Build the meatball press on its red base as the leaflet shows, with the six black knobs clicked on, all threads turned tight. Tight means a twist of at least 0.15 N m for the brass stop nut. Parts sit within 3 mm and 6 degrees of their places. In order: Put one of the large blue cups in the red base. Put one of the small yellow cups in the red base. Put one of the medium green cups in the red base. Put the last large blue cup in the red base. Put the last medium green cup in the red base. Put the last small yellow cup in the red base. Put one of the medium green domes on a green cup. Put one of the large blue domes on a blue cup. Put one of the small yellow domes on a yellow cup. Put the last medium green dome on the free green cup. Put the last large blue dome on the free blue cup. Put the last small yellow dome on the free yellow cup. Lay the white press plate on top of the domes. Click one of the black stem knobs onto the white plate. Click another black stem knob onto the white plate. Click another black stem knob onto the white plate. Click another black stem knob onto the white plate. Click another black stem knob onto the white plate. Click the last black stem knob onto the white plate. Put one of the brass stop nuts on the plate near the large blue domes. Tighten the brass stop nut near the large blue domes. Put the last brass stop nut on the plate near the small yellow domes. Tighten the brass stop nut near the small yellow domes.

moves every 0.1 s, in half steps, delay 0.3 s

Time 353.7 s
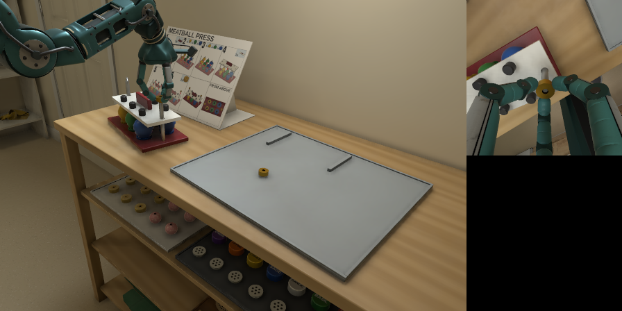C528 R456582485500600500464500407024t500481653i518510652m482510652e406540422

R500500500
hold
Rt500501500
hold
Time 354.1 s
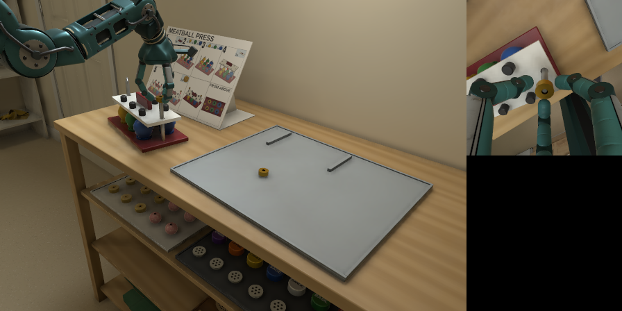C528 R456582485500600500465500407034t500475652i522513652m478513652e406540422

R500500500
hold
R500496500
R500476500
R500456497
R505446485500504500500
R509448468500508500500t500499500
R517460441500514500500
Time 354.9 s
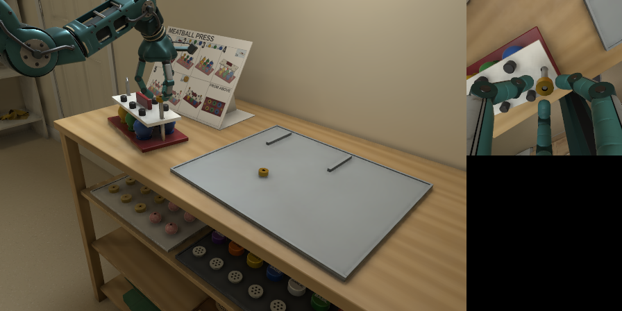C528 R456577485500600500465500406034t500475652i522513652m478513652e407540423

R523474415499518502500
R526486399499522502500
R529492393500524500500
R529498393500526500500
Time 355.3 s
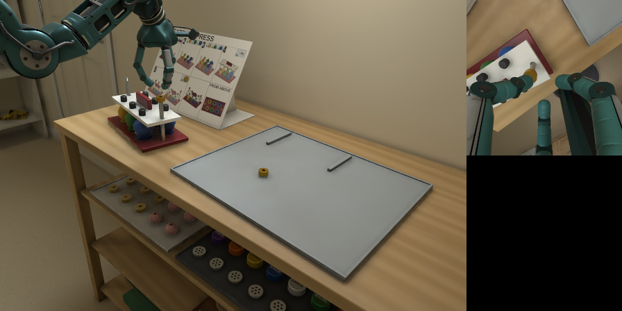C528 R459569474500600500456500410035t500474652i522513652m478513652e408541418

R527498394499524502500
R527500394497524500500
R529502396497524500500
R529506393499524502500
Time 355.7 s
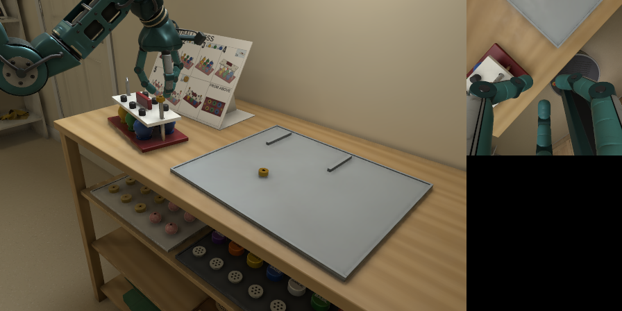C528 R465567451500600501441501419035t500474652i522513652m478513652e408546407

R529504393500524500500
R527504394500524500500
R528504400497524500500
R521504420497518500500
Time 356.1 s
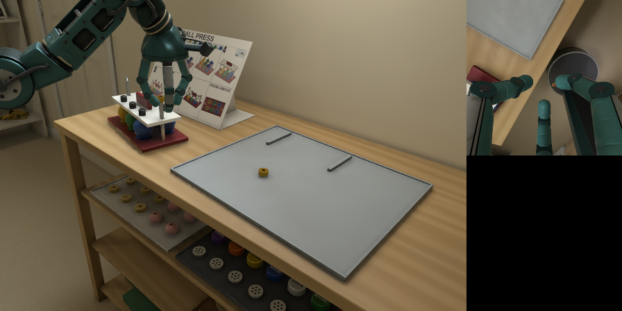C528 R471568429500600501427500431035t500474652i522513652m478513652e407548398

R514504446499512502500
R508502472500506500500
hold
hold
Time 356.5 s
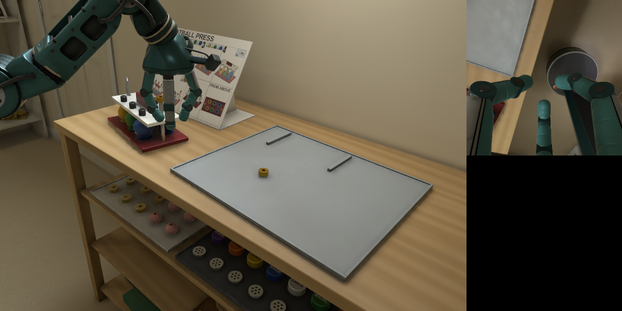C528 R475569412499600501419500442035t500474652i522513652m478513652e408548392

hold
hold
hold
B502500506
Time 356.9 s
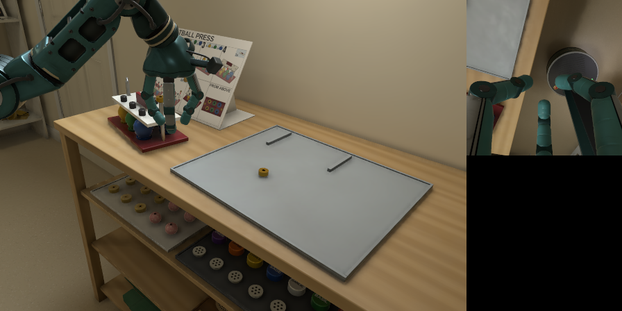C528 R476569411500600501418500442035t500474652i522513652m478513652e408548391

B505500518
B508500533
B512501547
R502502504 B515501558
B518501569
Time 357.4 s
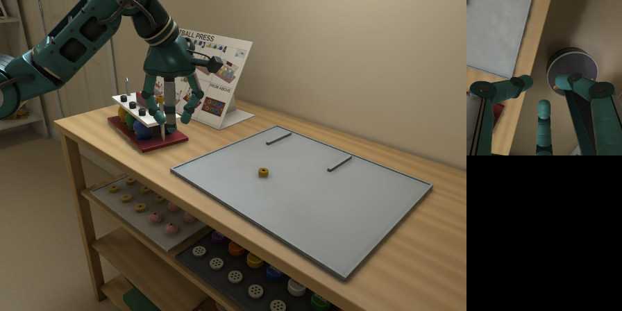C528 R476569412500600501419500441035t500474652i522513652m478513652e409548392

R500500503 B520502577
B522502584
B522502588
B523502588
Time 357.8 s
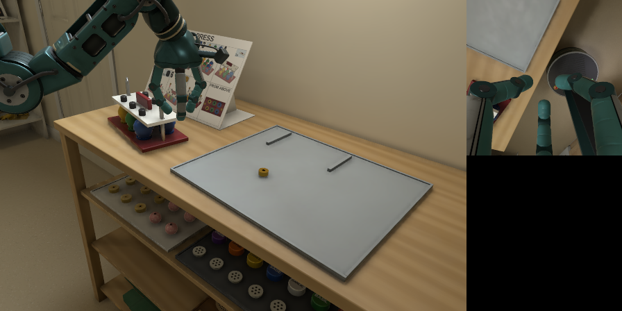C528 R477569432499600501430500429035t500474652i522513652m478513652e415548402

B523502586
B522502583
B519502577
B517502567
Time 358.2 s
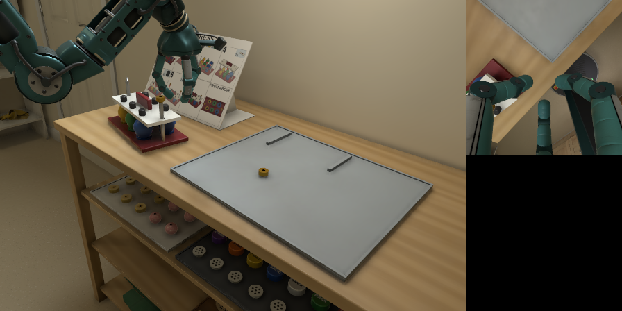C528 R473569459499600500448500414035t500474652i522513652m478513652e420548416

B515502555
B512502543
B509501529
R503500497 B505501515
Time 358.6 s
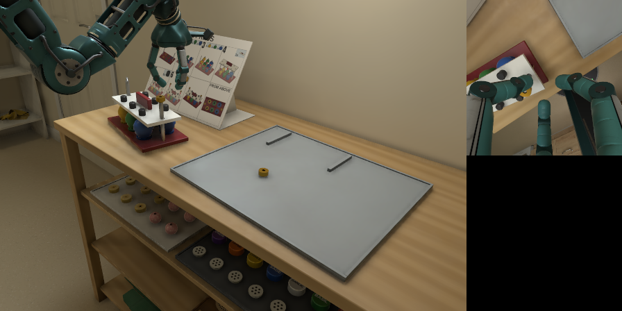C528 R464569481499600500467500406035t500474652i522513652m478513652e420548427

hold
hold
R501500496 B500500500
R516508487500504500500
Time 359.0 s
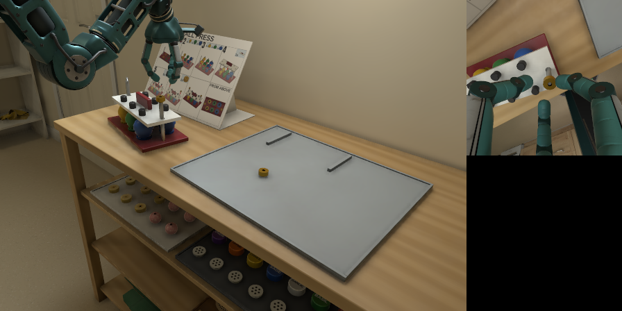C528 R460569489499600500474500403035t500474652i522513652m478513652e420548431

R536516476500508500500
R561526460500514500500
R577532447500518500500
R583534440500520500500
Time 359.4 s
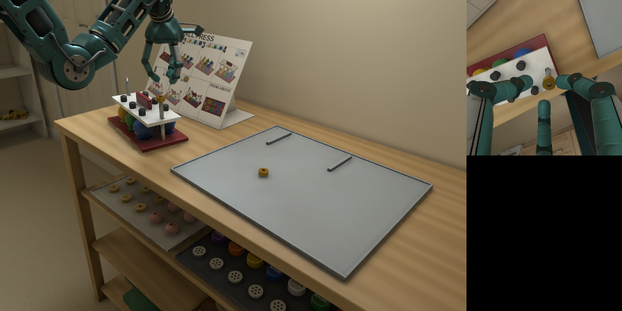C528 R462570487499600500472500404035t500474652i522513652m478513652e421549429

R585534438500520497500
R585534441500520497500
R584536443498520499500
R585536441498520499500
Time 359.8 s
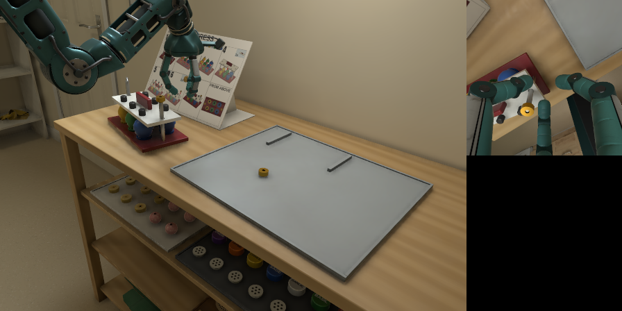C528 R478577476499600500460500408035t500474652i522513652m478513652e426549424

R582536441501520498500
R582536441501520498500
R582538441500518497500
R584540443500518497500
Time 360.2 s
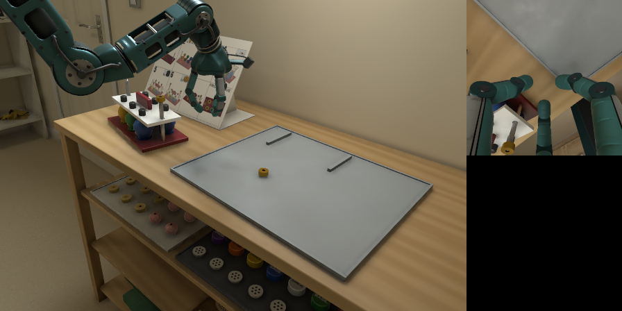C528 R496584464499600500447499415035t500474652i522513652m478513652e432547420

R581542443498520499500
R578546446498520499500
R570550452500516497500
R547548467500510497500
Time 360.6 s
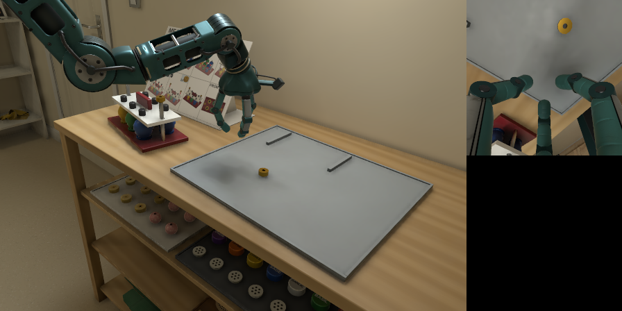C528 R513593451499600500436500423035t500474652i522513652m478513652e442542417

R524540481500506497500
R508522494
R502508501
hold
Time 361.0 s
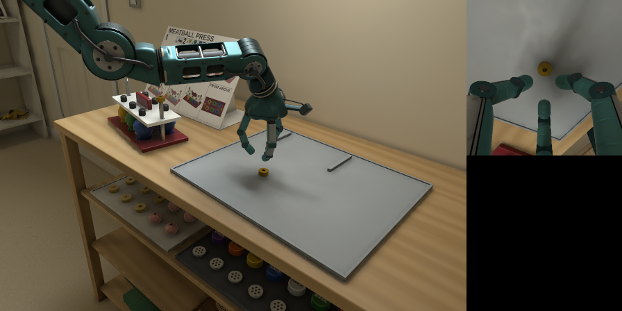C528 R526603442499600500428499430035t500474652i522513652m478513652e450537415

R499500502
R500502500
R499512502
R500524503
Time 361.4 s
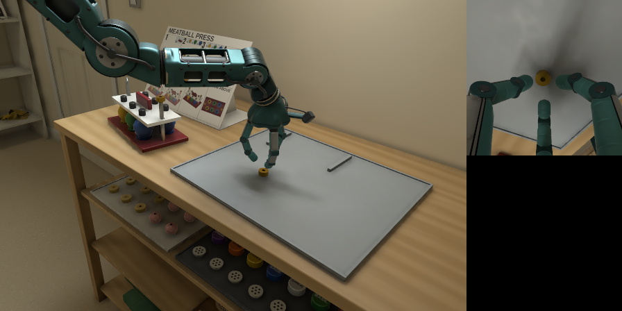C528 R527605442500600500428500431035t500474652i522513652m478513652e450536415

R500532503
R500530503
R500526503
R499522502
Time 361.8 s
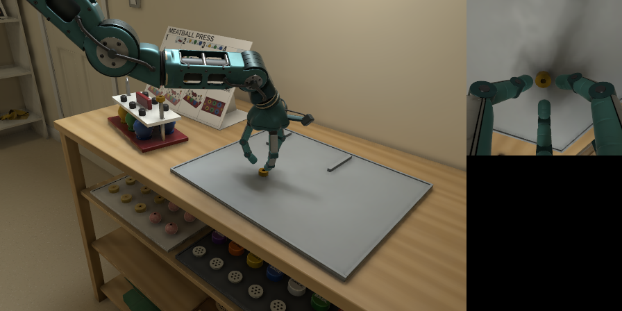C528 R526608442500600500428500431035t500474652i522513652m478513652e451535416

R500514500
R500504500
hold
Rt500502500i498499500m502499500
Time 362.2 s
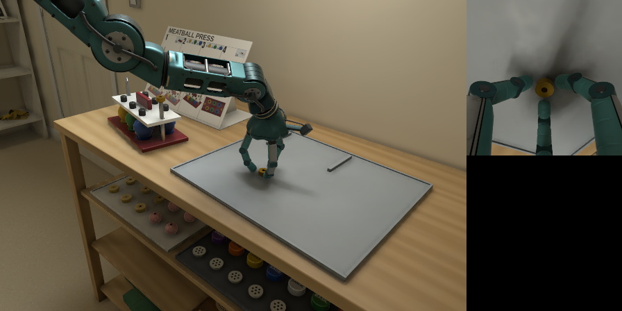C528 R526614443500600500428500431035t500474652i522513652m478513652e453534416

Rt500504500i496498500m504498500
Ri496498500
Rt500504500i496498500m504498500
Rt500504500i496498500m504498500
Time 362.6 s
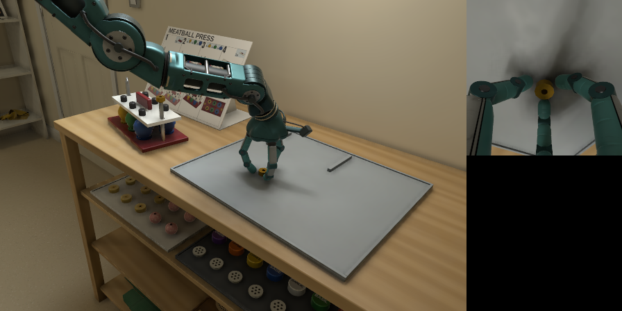C528 R526614443500600500428500431033t500475652i521512652m479512652e453534416

Ri496498500m504498500
Rt500504501i495497500m501499500
Rt500503498i494497497m505497497
Rt500511494i484491490m516491491
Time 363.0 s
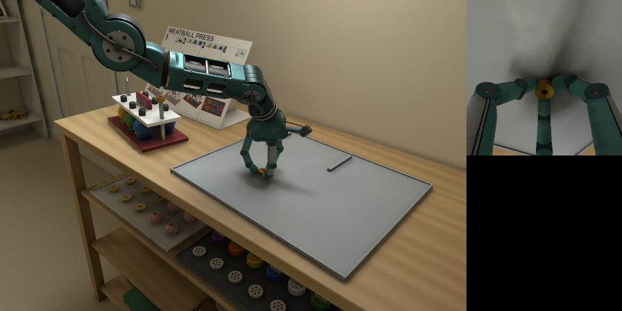C528 R526614443500600500428500431023t500480652i517510653m483510653e453534416

Rt500518489i476486483m524486484
Rt500520490i475486483m525485484
Rt500520490m524486484
Rm523486485
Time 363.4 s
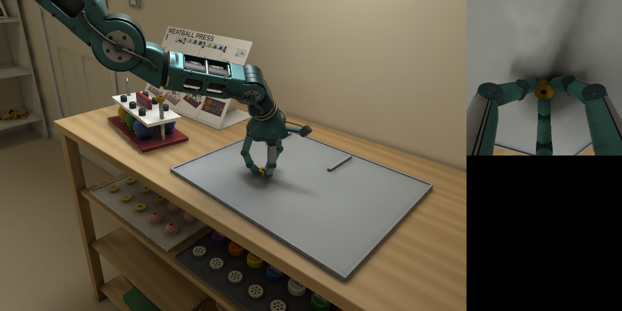C528 R526614443500600500428500431019t500482651i515508652m485509651e453534416

hold
hold
R502478501
R500456503
R488442511500492500500
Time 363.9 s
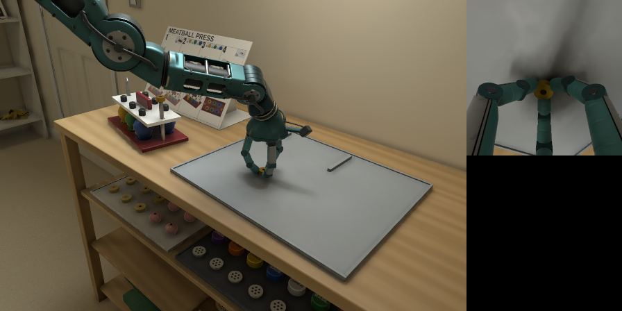C528 R526614443500600500428500431018t500482651i515508651m485509651e453534416

R472442523499482502500
R452448543499470502500
R435456560500460500500
R426464571502452501500
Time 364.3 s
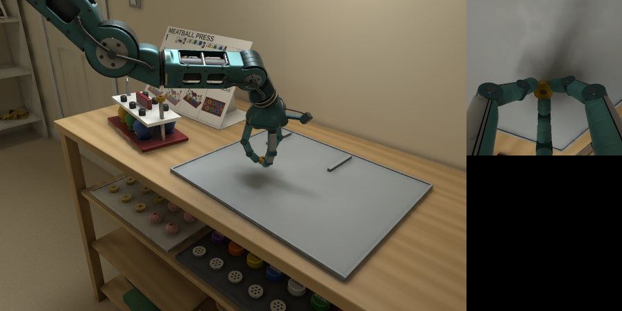C528 R524603445501600500432500427018t500482651i515508651m485509651e448538416

R425468572500450503500t500520489i477486484m523486485
R426468571500450503500
R426466571499450502500i477486484m522485485
R424468570500452503500i477486484m522485485
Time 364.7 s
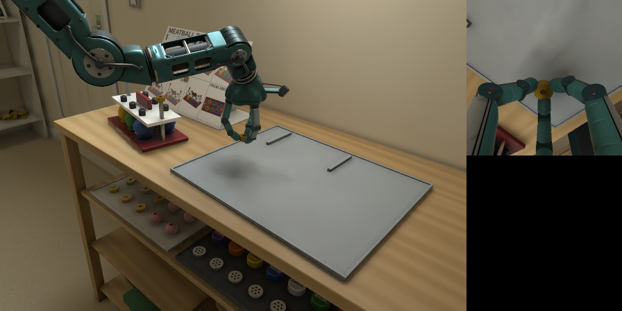C528 R510595459501600500459500409018t500482651i515508651m485509651e441542420

R425468572502452501500i477485484m522485485
R425468572502450501500i477485484m522485485
R425468572500450503500i477485485m522485485
R425470572500450503500i477485485m522485485
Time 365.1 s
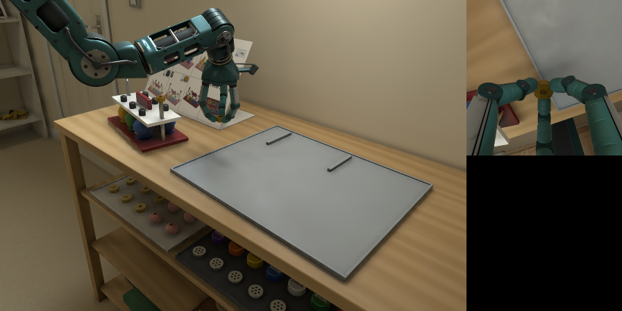C528 R494588474501600500493500400018t500482651i515508651m485509651e436544425

R425472572500450500500i477485485m522485485
R422474570500452500500i477485484m522485485
R420474569500452503500i477485484m522485485
R419476567500452503500i478485484m522485485
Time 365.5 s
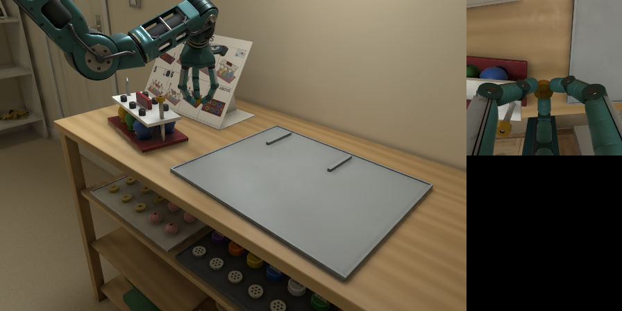C528 R478582489501600500530500405018t500482651i515508652m485509651e433542433

R419478567502450501500i478485484m522485485
R419482567502452501500i478485484m522485485
R417484569502452501500i478485485m522485485
R416486567500452500500i478485485m522485485
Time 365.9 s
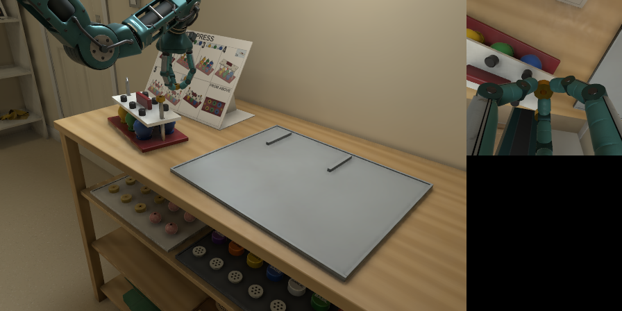C528 R461577503500600500562500421018t500482651i515508651m485509651e430539442

R416484567500452500500i478485485m522485485
R414484563502452501500i478485485m522484485
R414482560502450501500i478485485m522484485
R416482557500448500500i478485485m521484486
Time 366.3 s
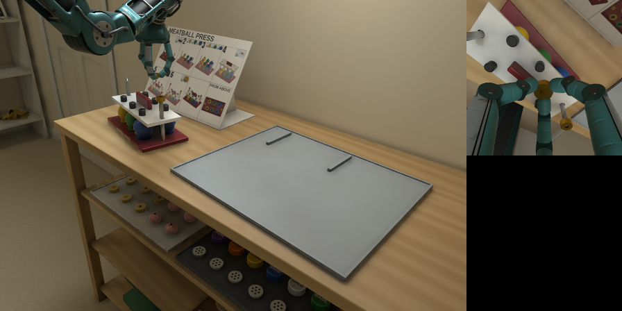C528 R443573518501600500585499447018t500482651i515508651m485509651e426533454

R420484553500450500500i478485485m521484486
R441496539500464503500i478485485m521484485
R462508523502478501500i478485485m521484485
R484510510500488500500i478484485m521484485
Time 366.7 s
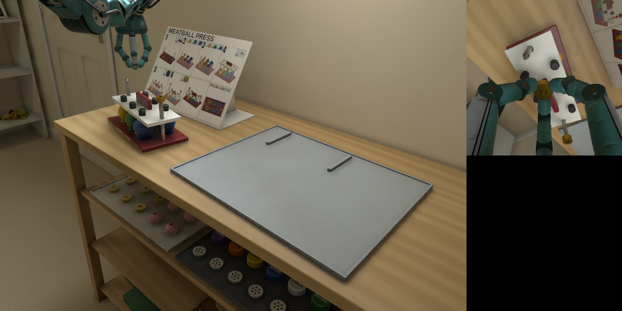C528 R425570530501600500598499482018t500482651i514508651m485509651e420524466

R496502502500496500500i478484485m521484485
Ri478484485m521484485
R501500498i478484485m521484485
R500502500502498501500i479484485m521484485
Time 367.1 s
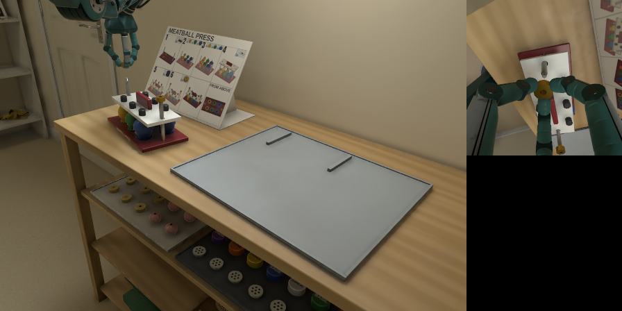C528 R420571533500600500600500493018t500482651i514508651m485509651e418521470

R502512501500488503500i479484485m521484486
R503524500499478504500t500521489i479484485m521483486
R504528501499472504500i479484485m521483485
R502528501499472504500i479484485m521483485
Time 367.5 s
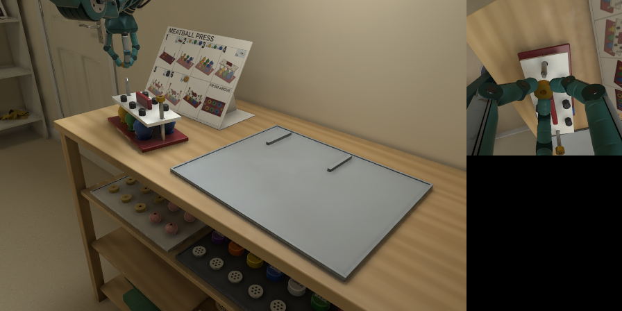C528 R420572533499600500600501496018t500482651i515508651m485509651e418520470

R502520501500482503500i479484485m521483485
R500512500i479484485m521483485
R501508498i479484485m521483485
R500508497i479484485m521483485
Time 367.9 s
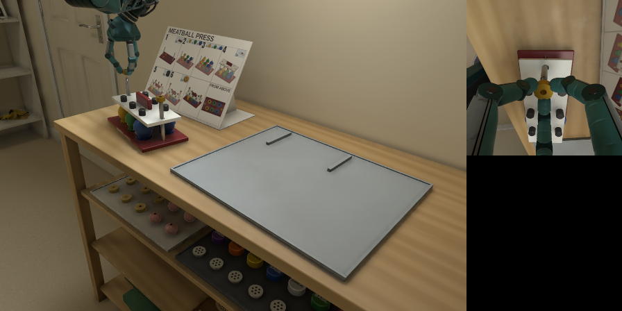C528 R420578533496600499599504514018t500482651i515508651m485509651e420513474

R500508500i479484485m521483485
R500510500i479484485m521483485
R500510500t500521488i479484485m521483485
R500510500i479484485m521483485
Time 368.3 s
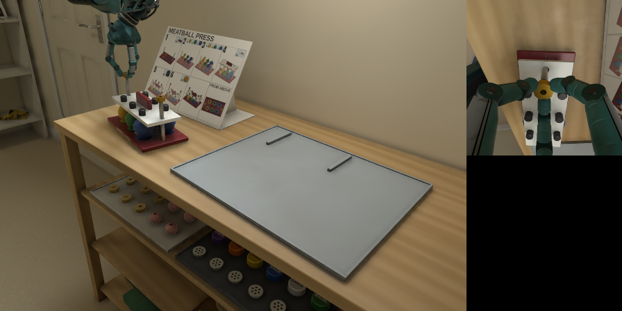C528 R420580533496600499599504514018t500482651i515508651m485509651e420513474

Ri479484485m520483485
Ri479484486m520483486
Ri479484486m520483486
Ri479484486m520483486
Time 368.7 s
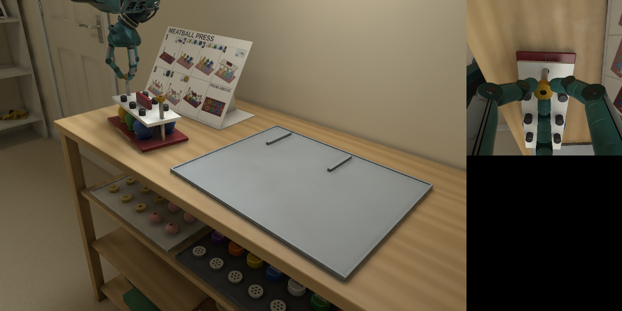C528 R420581533496600500599504514018t500482651i515508651m485509651e420511475

R500504500500504500500t500520489i480484486m520483486
R502504501498530499500i481484486m519483486
R501504498500558500500i481484487m519483487
R501504498500574500500i482485487m518484487
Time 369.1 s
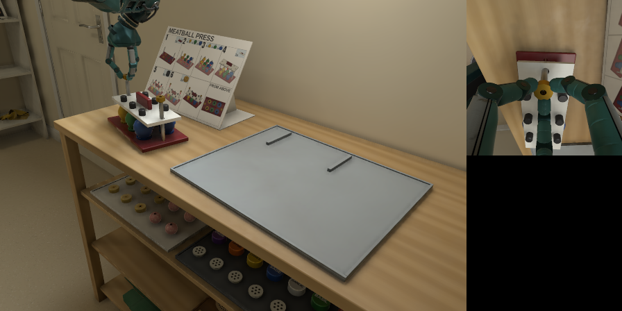C528 R420581533496600500599504513018t500482651i514508651m485509651e420512474

R501504498500582500500t500519490i482485488m518484488
R501504498500588500500i482485488m518484488
R501504498500590500500i482485488m518484488
R501504498500590500500i482485488m518484488
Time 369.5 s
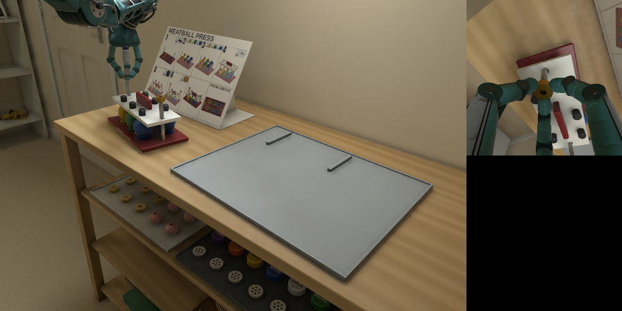C528 R420581533497600500594503466018t500482651i514508651m485509651e418527465

R501504498500590500500t500518490i483487489m518486488
R500504500503570500500t500509496i492493495m508492495
R500502500503542500500t500499500i500500501m501500500
R500502500500518500500i501500500m499500500
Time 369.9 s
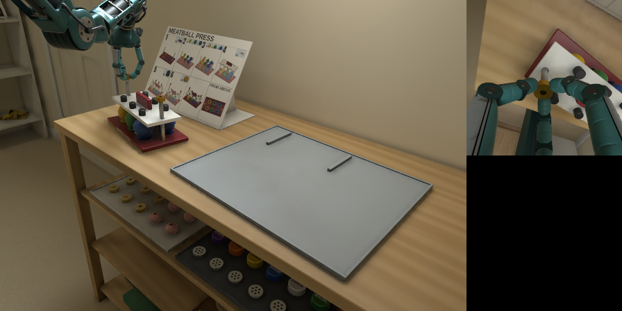C528 R420581533498600502555503416018t500482651i514508651m485509651e412537455

Rt500499500i501501500m499501500
R502502501500502500500t500499499i501501499m499501499
Rt500499500
Rt500499500
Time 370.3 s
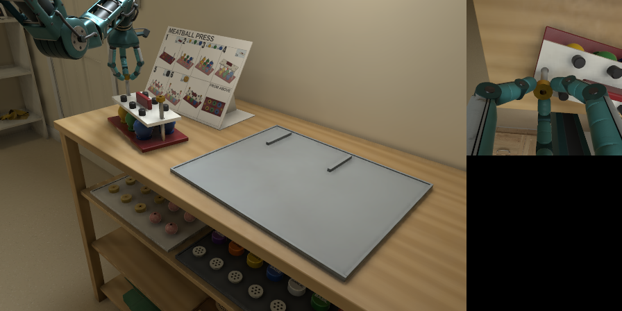C528 R420581533498600503538503407023t500479652i516509652m483510652e411539453

R500500500500476500500
R500500500500440497500t500501500
R502498501500418497500t500501500i502501500m499501500
R500498503498410499500t500500501m499501501
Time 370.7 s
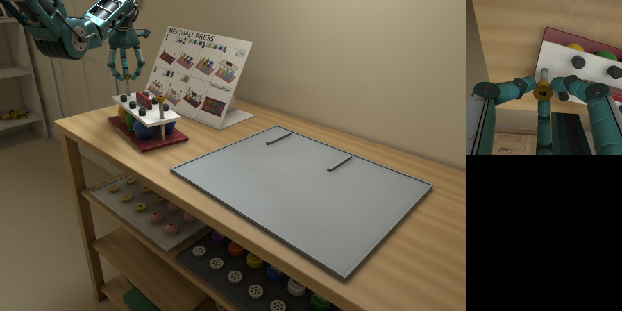C528 R420582533498600503543504410025t500478652i517510651m482510651e411539453

R499498502498408499500t500501500
R500498500498408499500t500500499
R500498500498410499500t500500499
R499498502498410499500t500499500i502501501
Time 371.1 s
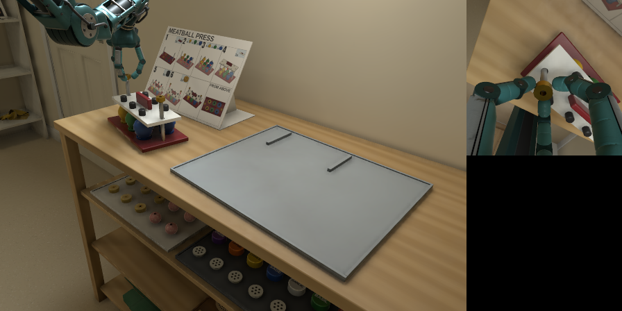C528 R420581533499600501588501452027t500478652i519511651m481511652e416530462

R499498502498428499500t500502501i498499501m503498500
R500498500500458500500
R498500499500486500500t500504500i496498500m504498500
R500500497500504500500t500499500i496498500m499500500
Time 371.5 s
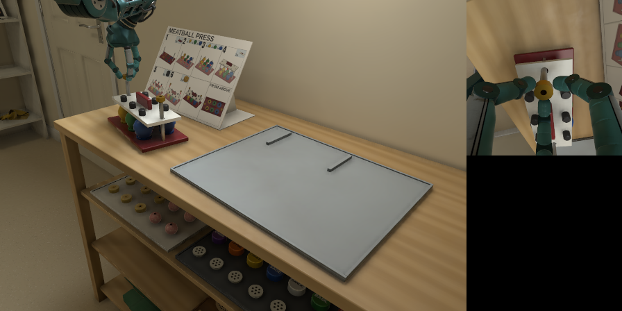C528 R420581533500600500599500512027t500478652i519511652m481511652e418516473

R501500498500536500500t500501500i499500500m501499500
R502500501500574500500t500506497i493496496m508496496
R500502500500600500500t500510496i489494494m511493494
R500500497500610500500t500510496i489493494m512493494
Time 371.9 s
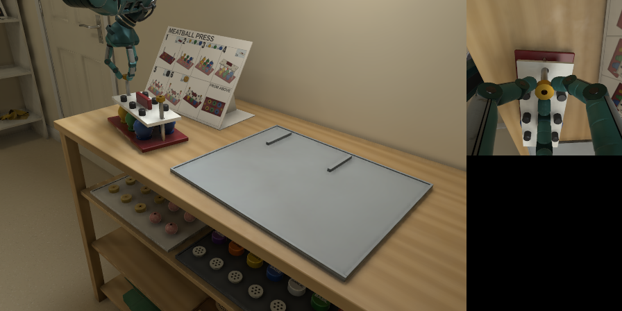C528 R420581533500600500600500508024t500479653i517510653m483510652e418517472

R500500497500612500500t500510496i488493494m514492493
R498500499500612500500t500512495i486492493m515491492
R498500499501612498500t500513494i485491491m516491491
R498500499501612498500
